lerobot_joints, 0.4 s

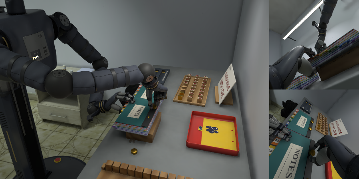R joints 75 5 -81 53 95 -56 -37, 617 92 890, -1 0 -100, 21 98 0, 13, tips 15 25 124, 15 64 125, 6 43 74, -10 40 66, -21 39 60. L joints 29 33 -90 93 -87 -90 119, 501 118 847, 98 3 -19, -19 -1 -98, 35, tips 16 -23 124, 24 -73 125, 7 -73 124, -11 -43 56, -22 -42 51. Torso joints 684. Base. Camera 854 -807 1433, -30 84 -45, 94 33 -2
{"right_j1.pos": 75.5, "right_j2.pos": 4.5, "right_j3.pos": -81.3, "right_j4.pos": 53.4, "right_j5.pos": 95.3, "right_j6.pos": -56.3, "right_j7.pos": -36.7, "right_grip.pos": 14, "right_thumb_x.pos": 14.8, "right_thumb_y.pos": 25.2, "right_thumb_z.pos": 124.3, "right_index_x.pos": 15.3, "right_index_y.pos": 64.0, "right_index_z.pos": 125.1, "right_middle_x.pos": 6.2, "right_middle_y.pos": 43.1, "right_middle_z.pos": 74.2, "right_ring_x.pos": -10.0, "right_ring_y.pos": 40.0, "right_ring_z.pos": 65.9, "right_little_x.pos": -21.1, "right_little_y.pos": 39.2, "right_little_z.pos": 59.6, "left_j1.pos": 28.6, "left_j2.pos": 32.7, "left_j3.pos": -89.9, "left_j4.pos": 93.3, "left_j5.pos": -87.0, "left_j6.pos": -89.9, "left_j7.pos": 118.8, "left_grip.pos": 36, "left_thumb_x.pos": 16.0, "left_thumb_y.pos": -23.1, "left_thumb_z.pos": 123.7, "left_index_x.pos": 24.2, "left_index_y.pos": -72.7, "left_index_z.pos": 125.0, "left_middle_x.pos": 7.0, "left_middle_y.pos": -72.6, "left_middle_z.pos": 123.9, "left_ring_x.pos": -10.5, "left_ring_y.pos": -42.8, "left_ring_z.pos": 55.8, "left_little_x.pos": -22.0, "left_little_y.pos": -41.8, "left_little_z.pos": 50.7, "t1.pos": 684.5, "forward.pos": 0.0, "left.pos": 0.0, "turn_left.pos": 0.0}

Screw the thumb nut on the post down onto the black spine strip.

{"right_j1.pos": 77.1, "right_j2.pos": 8.8, "right_j3.pos": -87.9, "right_j4.pos": 69.7, "right_j5.pos": 66.6, "right_j6.pos": -50.3, "right_j7.pos": 19.6, "right_grip.pos": 0, "right_thumb_x.pos": 16.8, "right_thumb_y.pos": 40.3, "right_thumb_z.pos": 120.3, "right_index_x.pos": 17.3, "right_index_y.pos": 52.2, "right_index_z.pos": 121.2, "right_middle_x.pos": 6.2, "right_middle_y.pos": 43.2, "right_middle_z.pos": 71.2, "right_ring_x.pos": -10.0, "right_ring_y.pos": 40.0, "right_ring_z.pos": 62.9, "right_little_x.pos": -20.7, "right_little_y.pos": 39.2, "right_little_z.pos": 56.6, "left_j1.pos": 28.7, "left_j2.pos": 32.8, "left_j3.pos": -89.8, "left_j4.pos": 93.7, "left_j5.pos": -86.4, "left_j6.pos": -89.4, "left_j7.pos": 118.5, "left_grip.pos": 20, "left_thumb_x.pos": 22.1, "left_thumb_y.pos": -72.8, "left_thumb_z.pos": 95.9, "left_index_x.pos": 20.9, "left_index_y.pos": -47.0, "left_index_z.pos": 116.9, "left_middle_x.pos": 5.6, "left_middle_y.pos": -50.4, "left_middle_z.pos": 115.7, "left_ring_x.pos": -10.7, "left_ring_y.pos": -42.9, "left_ring_z.pos": 55.7, "left_little_x.pos": -21.3, "left_little_y.pos": -40.9, "left_little_z.pos": 51.2, "t1.pos": 684.5, "forward.pos": -0.1, "left.pos": 0.0, "turn_left.pos": 0.0}
